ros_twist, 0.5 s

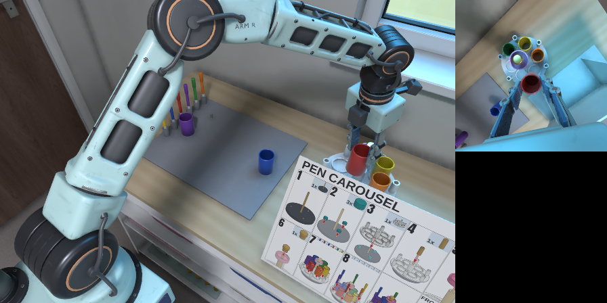R 596 -278 231, 14 -7 -99, -43 -90 0, 47. Base. Camera -7 -331 822, 53 40 -74, 57 -82 -4

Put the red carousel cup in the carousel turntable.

twist: {linear: {x: 0.012, y: -0.029, z: -0.153}, angular: {x: 0.00, y: -0.01, z: -0.12}}
gripper: {position: 0.043}
cmd_vel: {linear: {x: 0.000, y: 0.000}, angular: {z: 0.000}}
